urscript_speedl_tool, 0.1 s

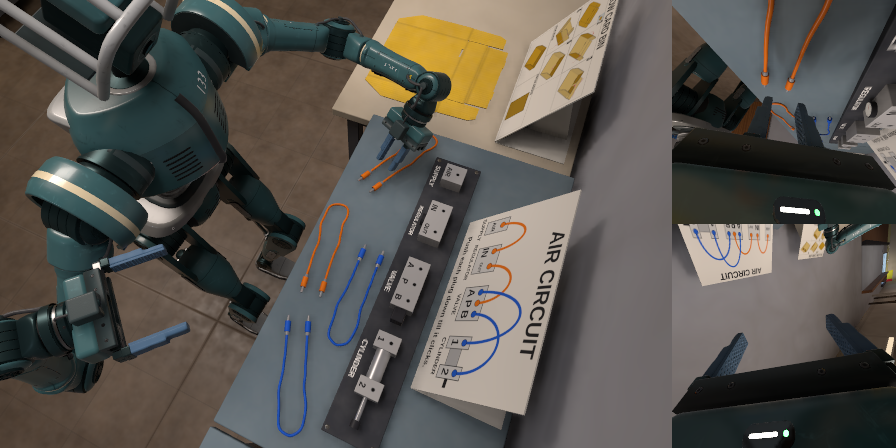R -264 571 182, 91 13 40, -40 -5 92, 110. L 79 908 612, -46 81 -37, 63 0 -78, 32. Base. Camera 1836, -5 90 44, 100 5 0

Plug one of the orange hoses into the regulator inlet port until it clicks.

speedl(in_tool([0.000, 0.000, 0.000, 0.00, 0.00, 0.00]), a=5) # right
rq_move(0) # right
speedl(in_tool([0.010, 0.019, 0.065, 0.00, 0.00, 0.00]), a=5) # left
rq_move(180) # left
set_base([0.000, 0.000, 0.00])
